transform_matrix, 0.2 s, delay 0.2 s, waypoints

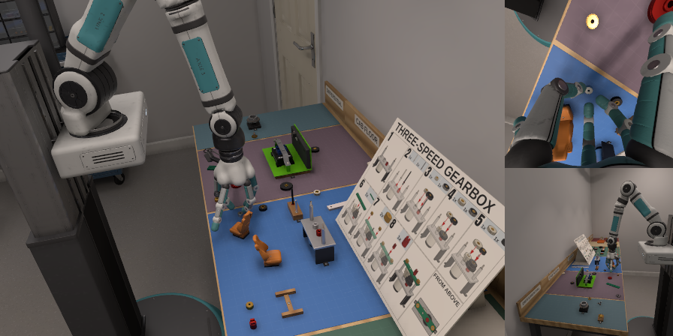R 375 -112 35, 0 0 -100, 94 -35 0, 25, tips 0 -21 147, 113 -37 129, 12 16 147, -12 17 146, -113 -36 129. Base. Camera 313 -1048 709, 10 85 -52, 98 -18 -11
matrix: 0.348 0.937 0.001 0.375 0.937 -0.348 0.000 -0.112 0.000 0.001 -1.000 0.035; gripper: 0.025; thumb: 0.000 -0.021 0.147; index: 0.113 -0.037 0.129; middle: 0.012 0.016 0.147; ring: -0.012 0.017 0.146; little: -0.113 -0.036 0.129
base: 0.000 0.000 0.000

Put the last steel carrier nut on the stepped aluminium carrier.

matrix: 0.350 0.937 0.003 0.375 0.937 -0.350 -0.002 -0.112 -0.001 0.003 -1.000 0.025; index: 0.112 -0.037 0.130; middle: 0.011 0.016 0.147
base: 0.000 -0.001 0.000
